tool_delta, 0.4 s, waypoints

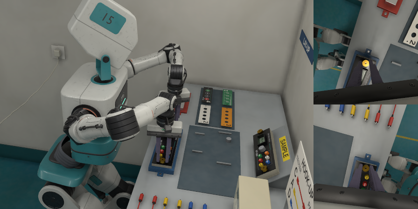R 65 901 1150, 0 100 0, -100 0 7, 23. L 112 898 1401, 0 100 0, 95 0 31, 23. Base. Camera 955, 2 50 87, 100 -5 0

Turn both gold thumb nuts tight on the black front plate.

R500500497500500456515 L500500500500500428506 B501500500
